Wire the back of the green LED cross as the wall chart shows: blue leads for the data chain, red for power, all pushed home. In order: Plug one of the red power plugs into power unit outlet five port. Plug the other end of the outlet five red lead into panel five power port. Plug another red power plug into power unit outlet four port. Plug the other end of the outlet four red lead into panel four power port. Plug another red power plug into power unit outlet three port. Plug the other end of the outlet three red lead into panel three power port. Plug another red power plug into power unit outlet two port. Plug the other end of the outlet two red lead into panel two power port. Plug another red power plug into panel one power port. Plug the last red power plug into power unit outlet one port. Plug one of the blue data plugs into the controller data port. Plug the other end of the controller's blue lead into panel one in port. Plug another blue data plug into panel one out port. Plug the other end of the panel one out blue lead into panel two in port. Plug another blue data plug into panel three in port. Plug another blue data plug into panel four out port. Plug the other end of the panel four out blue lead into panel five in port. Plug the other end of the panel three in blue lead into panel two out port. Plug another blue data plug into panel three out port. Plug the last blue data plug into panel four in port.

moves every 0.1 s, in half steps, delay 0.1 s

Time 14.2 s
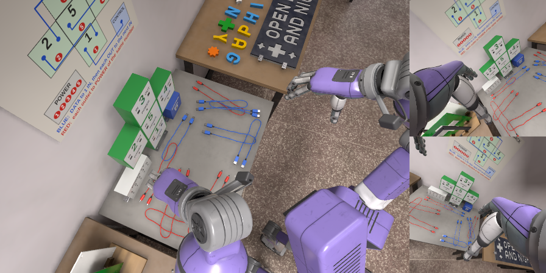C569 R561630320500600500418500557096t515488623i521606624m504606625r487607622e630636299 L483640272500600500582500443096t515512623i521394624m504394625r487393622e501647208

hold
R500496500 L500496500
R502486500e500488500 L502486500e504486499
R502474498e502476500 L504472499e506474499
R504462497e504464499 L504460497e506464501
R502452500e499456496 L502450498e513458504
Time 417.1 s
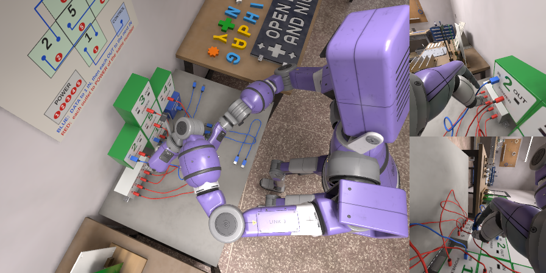C569 R489732332417555507488494401003t515534624i517558626m507545563r490543556e585720400 L450712310455588518545505589013t515473624i515433626m506456574r490460566e512676255

R498500541499534494500t504526489i501473486 L539544512498512492500
R475508536499522496500t506528488i498472485 L524530509499508494500
R455514530500510498500t507525490i503474488 L511514504
R444516526t506517495i502482493m500500499r499500499
R442516524t506514496i501485494
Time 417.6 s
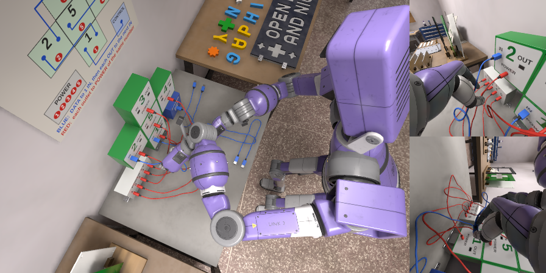C569 R486733343424559526463493407001t510535624i517557626m507545563r490543556e588725395 L460723313461590521554504584012t515473624i515434625m506457574r490460566e514681253

R442518524t506515496i502484494
R442518524t505520493i504481492m500500501
R440518526t504523491i504478490r500500501
R442516526t504526489i504475488
R444518524t505528488i502472486
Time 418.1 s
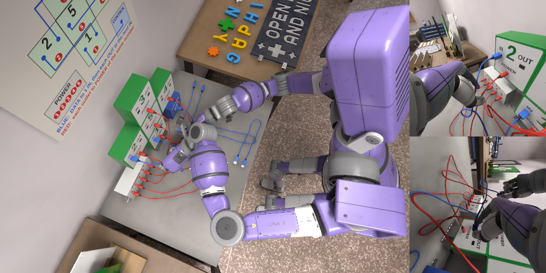C569 R471738349424559527463494407002t512534624i519557626m507545563r489543555e578720395 L460723313461590521554504584012t515473624i515434625m506457574r490460566e514681253

R451516520t507531486i503469483
R462510516t509531486
R477506509i505470484
R489502504t509522492i503477490m500500499r500500499
Rt508514496i501485494
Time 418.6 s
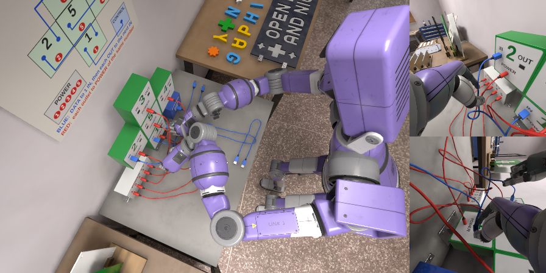C569 R459741354424559527463494407001t510535624i517557626m507545563r489543556e571716395 L460723313461590521554504584012t515473624i515434625m506457574r490460566e514681253

hold
Rt505515495
hold
hold
R504500499
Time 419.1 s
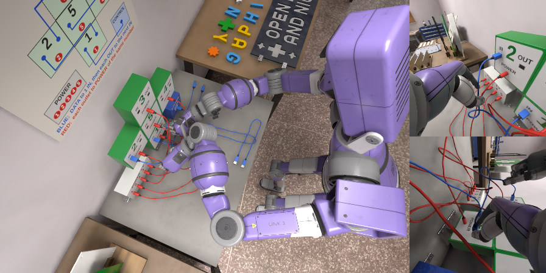C569 R459741354424559527463494407003t514533624i516558626m507545562r489543555e570716394 L460723313462590521554504584012t515473624i515434625m506457574r490460566e514681253

Rt501516495m500500501
hold
R500500500
hold
hold
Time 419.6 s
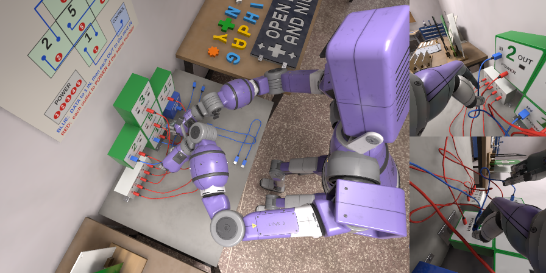C569 R459741354424559527463494407003t513533624i516558626m507545563r489543555e571716395 L460723313461590521554504584012t515473624i515434625m506457574r490460566e514681253

R496502501500502502500
R490504502
R489504504500500502500
R493500506t501516495r500500501
R495500503500500502500
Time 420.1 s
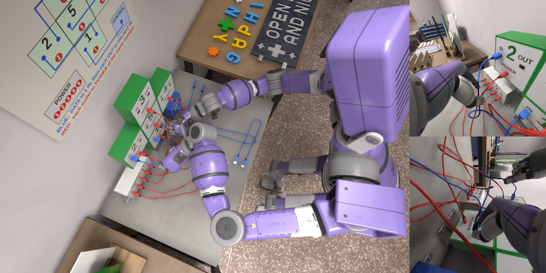C569 R458742355423558527463493407003t513533624i516558626m507545563r489543555e570716394 L460723313462590521554504584012t515473624i515434625m506457574r490460566e514681253

R495500497
R496498493
R497498495
hold
R501500504
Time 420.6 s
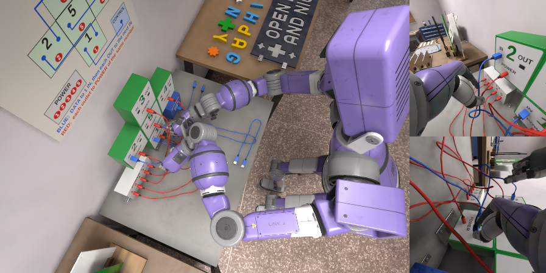C569 R457742354423557527462493408003t512533624i516557626m507545563r489543556e569716393 L460723313461590521554504584012t515473624i515434625m506457574r490460566e514681253

R502500508
R502500510
R499500504
R496500499
R493500497
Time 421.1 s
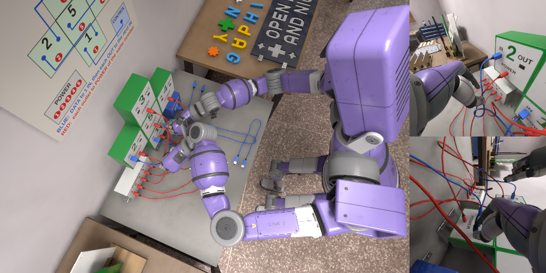C569 R457742355423557527463493408003t511533624i516557625m507545563r489543556e569716394 L460723313461590521554504584012t515473624i515434625m506457574r490460566e514681253

hold
Rt502519494i503483494
Rt502522492i504480492
Rt503526490i505476489
R496502501t503529488i503472486
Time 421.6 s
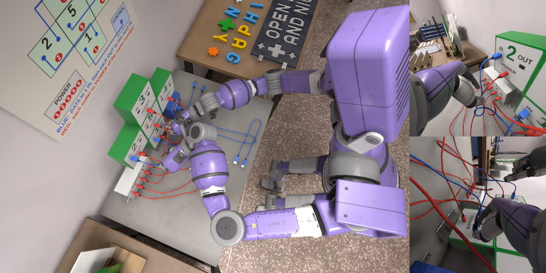C569 R456742355423557527462493408002t512534624i521557626m507545563r489543556e569715394 L460723313461590521554504584012t515473624i515434625m506457574r490460566e514681253

R494502501t505531486i501470484
R492500502t508532486i505470484
hold
R492500502
Rt510532485
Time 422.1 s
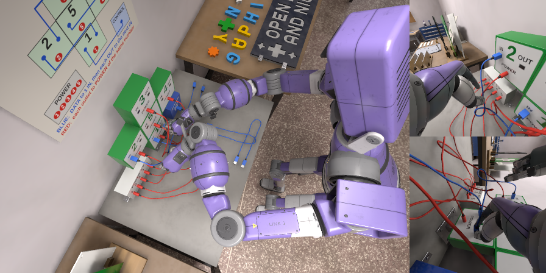C569 R456742355423557527462493408001t508534624i517556625m507545563r489543556e569715394 L460723313461590521554504584012t515473624i515434625m506457574r490460566e514681253

hold
R500500498
R509500494
R513502493
Rt511531486i505472485
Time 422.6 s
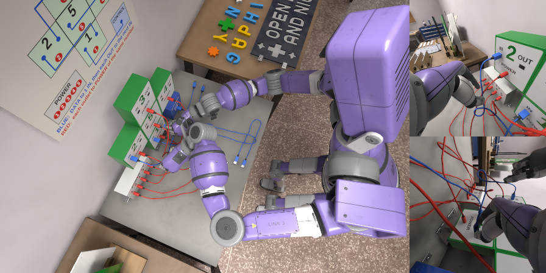C569 R457742354423557527463493408001t508535623i517556625m507545563r489543556e569716394 L460723313462590521554504584012t515473624i515434625m506457574r490460566e514681253

Rt510523492i503479491m500500499r500500499
Rt510515496i502487495
hold
hold
hold
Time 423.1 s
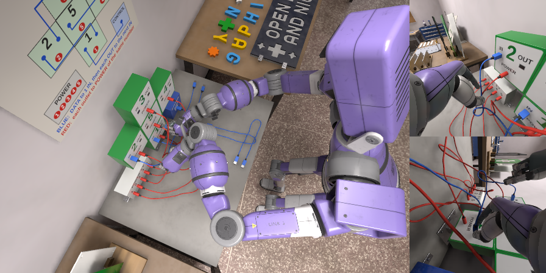C569 R458742354423557527462493408003t513533624i517557626m507545562r489543555e570716394 L460723313462590521554504584012t515473624i515434625m506457574r490460566e514681253

hold
Rt503517495
R498500500496498501500
R496498501491498504500
R495498503485496505500
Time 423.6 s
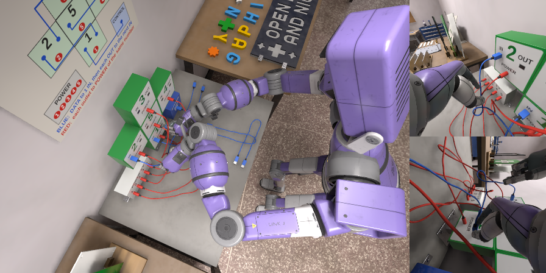C569 R458742354422557526463491407003t514534624i517558626m507545562r489543555e570716394 L460723313461590521554504584012t515473624i515434625m506457574r490460566e514681253

R495500503483496506500t502516494m500500501r500500501
R493498507489498504500
R496500509
R495498505498500500500
R496500499
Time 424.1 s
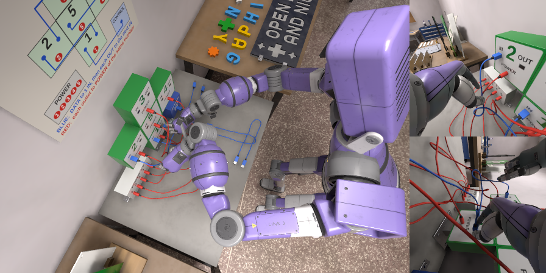C569 R456742355420557519465481408003t513534624i517558626m507545563r489543556e570714397 L460723313461590521554504584012t515473624i515434625m506457574r490460566e514681253

R495500495
R494500493
R495500495t502519494i502481493
R496500501t502522492i503478491
R497500507t502525491i504475489
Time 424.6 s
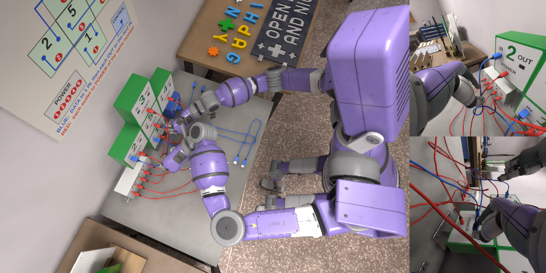C569 R456742354420557519465481408003t514534624i516558626m507545563r489543556e570714396 L460723313461590521554504584012t515473624i515434625m506457574r490460566e514681253

R498500509t503528489i505473487
R495500507t504530486i506470484
R492500502t505531486i505468483
R491498498
hold
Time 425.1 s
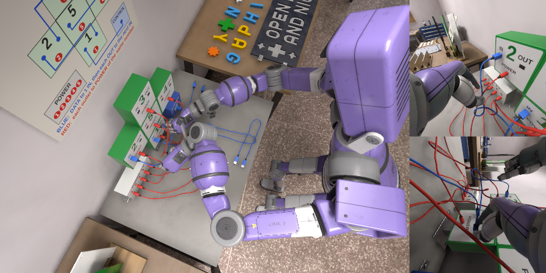C569 R456742355420557519465481408002t512535624i517557626m507545563r489543556e570714397 L460723313461590521554504584012t515473624i515434625m506457574r490460566e514681253

hold
hold
R492500502
R488500502
hold
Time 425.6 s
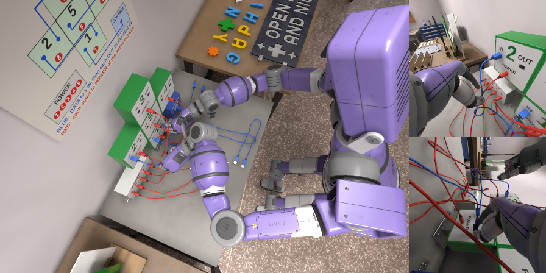C569 R455742355420557519465481408002t512534624i517557626m507545563r489543556e569713397 L460723313461590521554504584012t515473624i515434625m506457574r490460566e514681253

hold
hold
R505500495
R514500491
R513500491
hold
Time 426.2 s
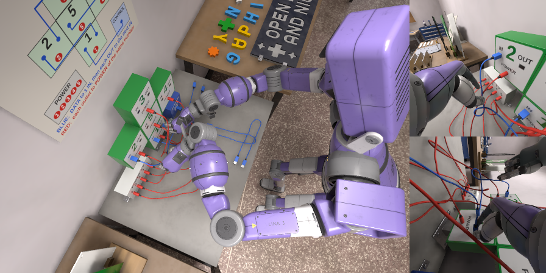C569 R456742355420557519465481408002t511534624i517557626m507545563r489543556e570714396 L459723313462590521554504584012t515473624i515434625m506457574r490460566e514681253

hold
Rt507529488i505472486
R500500500t509521493i503480491m500500499r500500499
Rt509515496i502486495
R501500504496498503500
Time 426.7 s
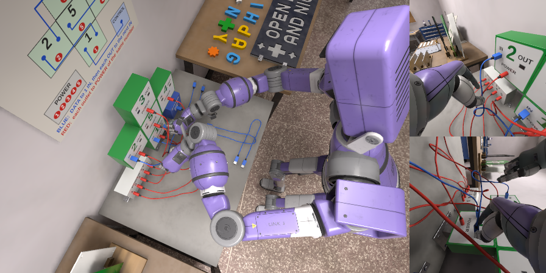C569 R457742354420557519465481408001t509535624i516557626m507545563r489543556e571715396 L460723313462590521554504584012t515473624i515434625m506457574r490460566e514681253

R500504512493496506500
R498504519493498504500t504516494
R496502519
R494500511t503517494i501483493
R491500506t504519493i502479491m500500501r500500501
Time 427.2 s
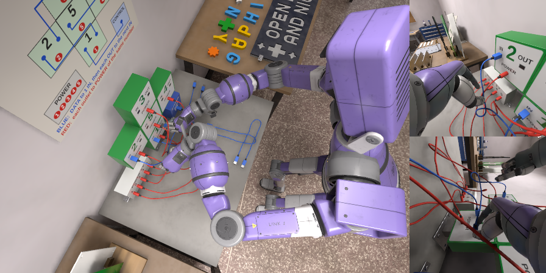C569 R457742356418556515467476408002t512535624i518558626m507545562r489543555e571712400 L460723313461590521554504584012t515473624i515434625m506457574r490460566e514681253

R490500500t505522492i503475489
R491500498t507525490i505473487 L498500502
R494500501t507528488i505471485
R495500507t507531486i505468483
R498500511i505469484
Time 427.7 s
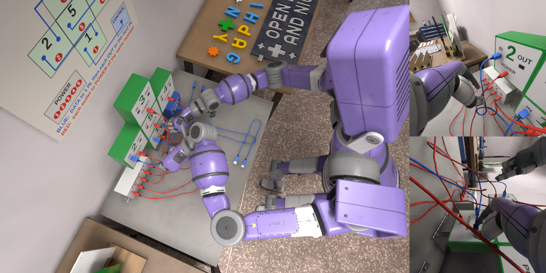C569 R456742356418556515467476409001t511535624i517557626m507545563r489543556e570712399 L460723313461590521554504584012t515473624i515434625m506457574r490460566e514681253

R498500513
R494502511t508531486
R491500506
R491500506
R491502506
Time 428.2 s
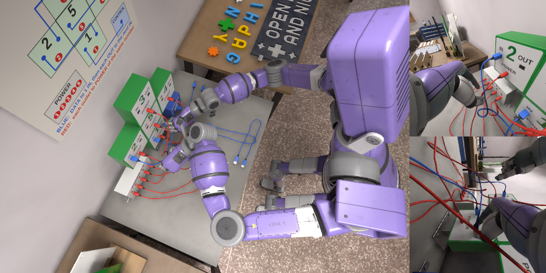C569 R456742356418556514468476408001t511535624i517557626m507545563r489543556e569711400 L460723313461590521554504584012t515473624i515434625m506457574r490460566e514681253

hold
hold
hold
R491500508
R489500508
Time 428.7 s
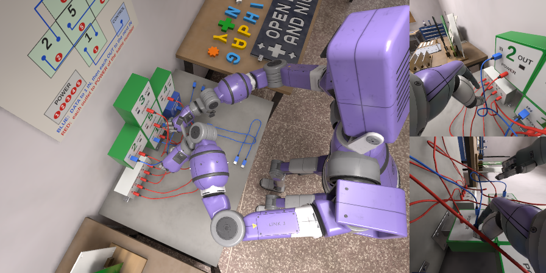C569 R455742356418556515467476408001t511535624i517557626m507545563r489543556e569711400 L460723313461590521554504584012t515473624i515434625m506457574r490460566e514681253

Re497500495
hold
R489500508500502502500
hold
Rt508531486
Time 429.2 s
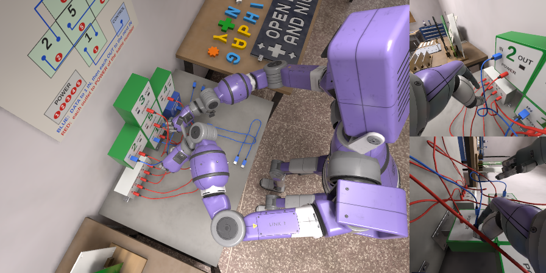C569 R455742356418556515467476408001t511535624i517557626m507545563r489543556e569711399 L460723313461590521554504584012t515473624i515434625m506457574r490460566e514681253

R491500508
R501500504
R510500500
R510500500
hold
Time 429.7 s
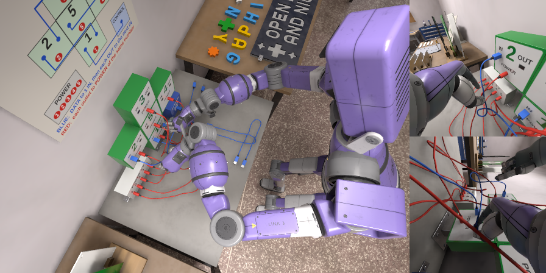C569 R456742356418555515467476409001t511535624i517558626m507545563r489543556e570712399 L459723313462590521554504584012t515473624i515434625m506457574r490460566e514681253

hold
R502500502t510531486
hold
hold
hold
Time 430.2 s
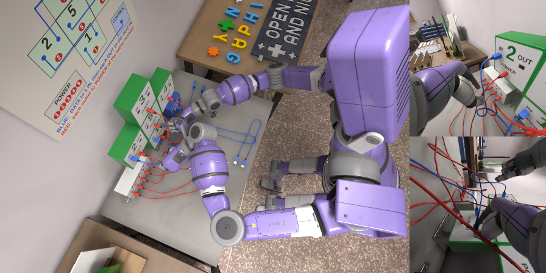C569 R457742356418555515467476409001t511535624i517557626m507545563r489543556e571713399 L460723313462590521554504584012t515473624i515434625m506457574r490460566e514681253

R498494502
R496490501498500498500
R495492503
R493496506
R493498504
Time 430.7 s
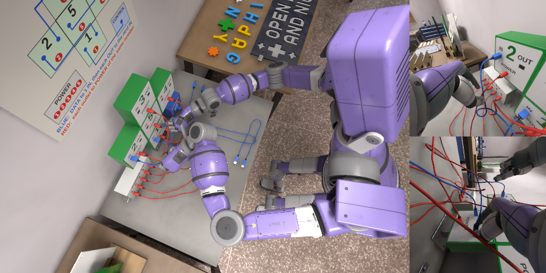C569 R456741356419556514467475409002t512535624i517557626m507545563r489543556e571712399 L460723313461590521554504584012t515473624i515434625m506457574r490460566e514681253

R492498500
R491500498
R493500497
R494498501
R495498505
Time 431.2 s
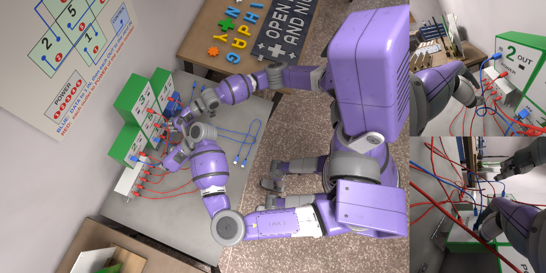C569 R456741356419556514467476409002t513534624i517557626m507545563r489543556e570712399 L460723313461590521554504584012t515473624i515434625m506457574r490460566e514681253

R496498509
R494498509
R491500508
R489500504
hold
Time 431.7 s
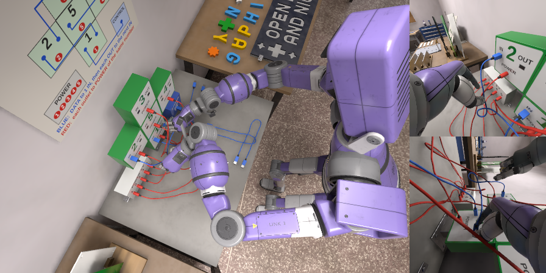C569 R456741356419556514467475409002t513534624i517557626m507545563r489543556e570711399 L460723313461590521554504584012t515473624i515434625m506457574r490460566e514681253

hold
hold
R487500507
R485500507
R485500507
hold
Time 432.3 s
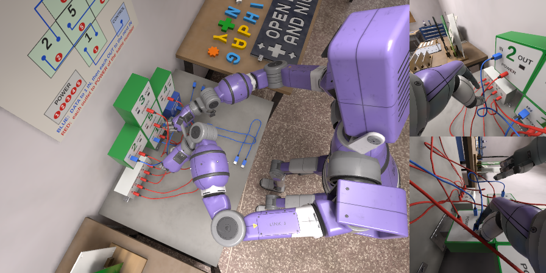C569 R456741356419556514467475409002t513534624i517557626m507545563r489543556e569711399 L460723313461590521554504584012t515473624i515434625m506457574r490460566e514681253

Rt505532485i505469483
hold
hold
R498500500
R507500496
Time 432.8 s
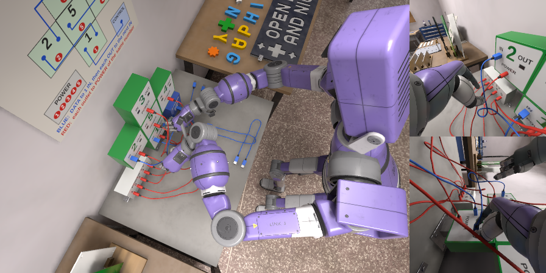C569 R455741356419557514467475409002t512534624i517557625m507545563r489543556e569711399 L460723313461590521554504584012t515473624i515434625m506457574r490460566e514681253

R505500497
R505498497t507529488i504472486
Rt508530487i504471485
Rt509532486i505470484
Rt507525490i503476489m500500499r500500499
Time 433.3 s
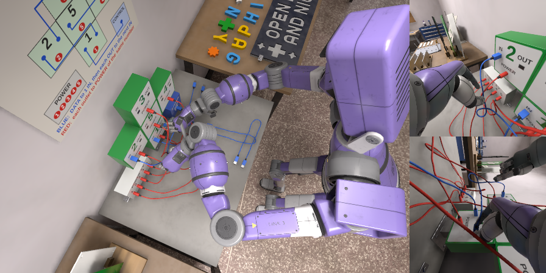C569 R457741356418556514467475409002t511534624i517557625m507545563r489543556e571713399 L460723313461590521554504584012t515473624i515434625m506457574r490460566e514681253

Rt506517495i502484494
R500502500502500502500t506516495i502486494
R502506500504500501500i501485494
R500508502
R499506504
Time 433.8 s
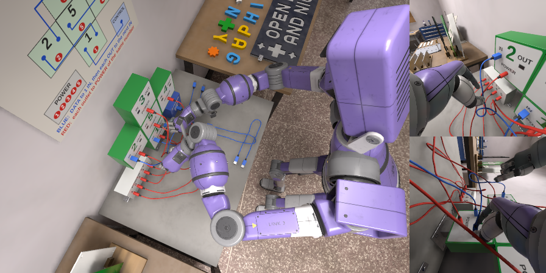C569 R457741356418555515467477409003t514534624i518558626m507545562r489543555e571713399 L460723313461590521554504584012t515473624i515434625m506457574r490460566e514681253

R496502503
R494500499t503517494i502483493m500500501r500500501
R493500497t503520493i503480492
R495500497t503523491i504477490
R496500499t503522492i504478491
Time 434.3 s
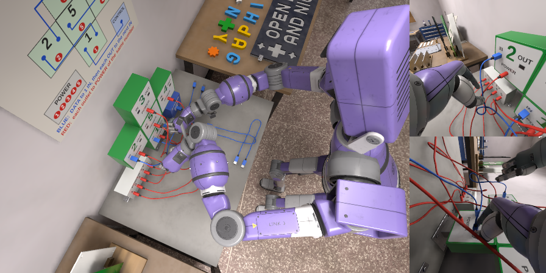C569 R456742355418555515467477408003t514534624i516558626m507545563r489543556e570713398 L460723313461590521554504584012t515473624i515434625m506457574r490460566e514681253

R498500502t503523491i503477490
R499500506t504526490i504474488
R500502508t505529488i505471486
R497502507t506531486i505468483
R493502504
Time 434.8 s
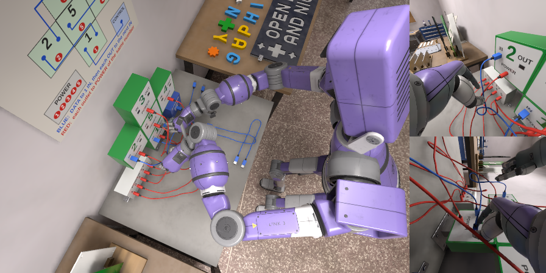C569 R456742356418555515467477408002t513535624i517558626m507545563r489543556e570713399 L460723313461590521554504584012t515473624i515434625m506457574r490460566e514681253

R492502502
hold
R494500501
hold
hold
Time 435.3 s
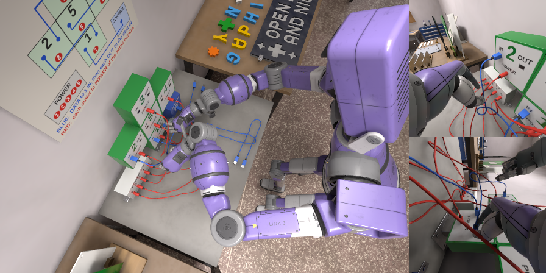C569 R456742356418555515467477408001t512535624i516558626m507545563r489543556e570712398 L460723313461590521554504584012t515473624i515434625m506457574r490460566e514681253

R493502504
R489502504
hold
R493500504500500500500
R495498503
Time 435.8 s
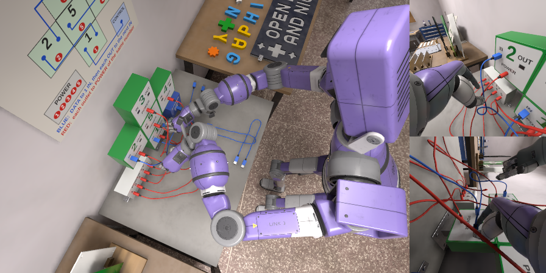C569 R455742356418556515467477408001t512535624i516558626m507545563r489543556e569712398 L460723313461590521554504584012t515473624i515434625m506457574r490460566e514681253

hold
hold
R493500504
R491500504500502500500
R487500505500500502500
R482500510498498502500
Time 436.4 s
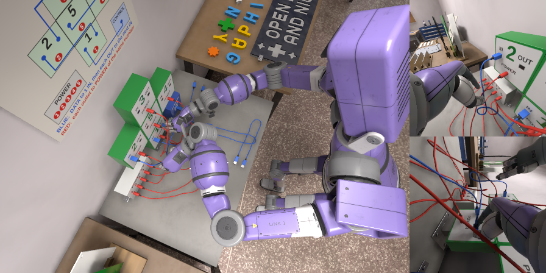C569 R455742356418556516467477408001t512535624i516558626m507545563r489543556e569712398 L460723313461590521554504584012t515473624i515434625m506457574r490460566e514681253

R478500513500496502500
R476500515500496502500
R479502517502492502500e480472510
R484502520502492502500e485480507
R479500517502502500500
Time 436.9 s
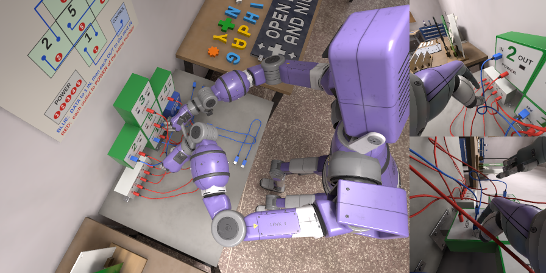C569 R453742357417555512472477407001t514536623i516559626m507545563r489543556e565706401 L460722313461590521554504584012t515473624i515434625m506457574r490460566e514681253

R478496511500510500500e482476504
R478494500498512500500e495512485
R480498500498512500500
R481500498498502502500
R481502508499496504500e469442520
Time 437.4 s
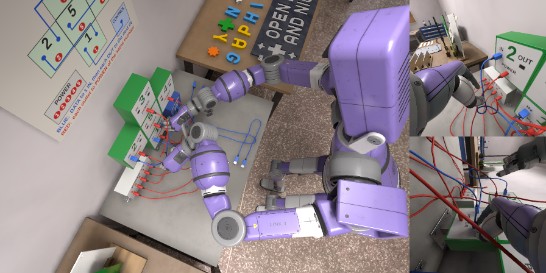C569 R453742357419556515467477408001t516537623i516559626m507545563r489543556e565707400 L460722313461590521554504584012t515473624i515434625m506457574r490460566e514681253

R481502516e472440522
R481502516500500502500e481466508
hold
hold
R482500510
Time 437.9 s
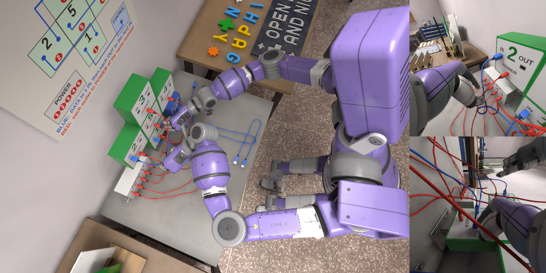C569 R453742357418555513470477407000t516537623i516559626m507545563r489543556e563701403 L460722312461590521554504584012t515473624i515434625m506457574r490460566e514681253

hold
hold
R492500500500504500500
R501500496500508500500
R502500498500508500500
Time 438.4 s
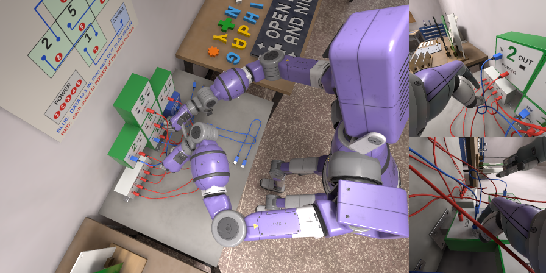C569 R453742357418555513469477408001t515536623i516559626m507545563r489543556e564703402 L460722313461590521554504584012t515473624i515434625m506457574r490460566e514681253

R500500500
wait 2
Rt505526489i505472487
Rt502511497i502488496
Rt500499500i500501500
Rt500499500
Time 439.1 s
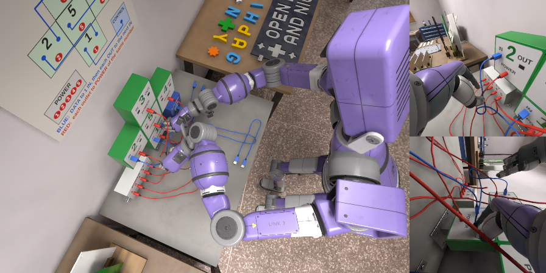C569 R453742357418555516466477409002t514535623i516559626m507545563r489543556e567709399 L460723313461590521554504584012t515473624i515434625m506457574r490460566e514681253

Rt500498500i499501500
Rt500498500i499501500
Rt500496500i499504499
Rt501493500i500507499m500501504r500498504
Rt501493501i500505499m500500505r500499505
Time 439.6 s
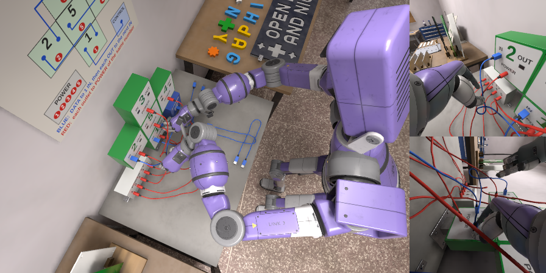C569 R453742357418555516466477409008t514531623i515563626m507545563r489543556e567709399 L460723313461590521554504584012t515473624i515434625m506457574r490460566e514681253

Ri500502500m500497506r501499505
R502500500t501500501m499498506r501499505
R509496494504500497500t500501500m499501504r501499504
R520490490509500494500m500501504r500499504
R532484485514502491500
